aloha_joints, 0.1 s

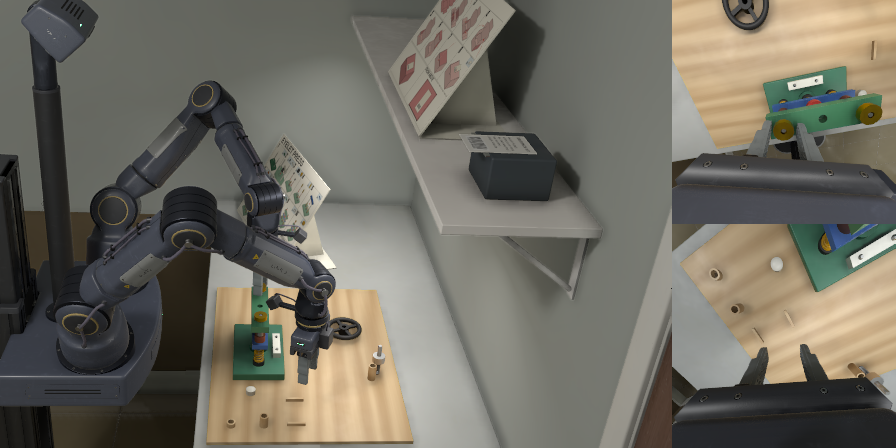R joints 5 38 8 93 -32 54 46, 507 -218 111, 0 0 -100, 41 91 0, 45. L joints 1 41 43 103 -47 67 -132, 409 31 165, 0 0 -100, -29 -96 0, 35. Torso joints 521. Base. Camera 354 -1588 1190, 12 88 -47, 99 -9 8
[0.019, 0.722, 0.744, 1.806, -0.819, 1.173, -2.308, 0.32, 0.086, 0.661, 0.145, 1.620, -0.550, 0.949, 0.798, 0.41, 0.521, 0.000, 0.000, 0.000]

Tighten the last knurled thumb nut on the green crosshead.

[-0.051, 0.683, 0.637, 1.809, -0.754, 1.123, -1.858, 0.32, 0.087, 0.661, 0.145, 1.620, -0.550, 0.949, 0.798, 0.41, 0.521, 0.000, 0.000, 0.000]
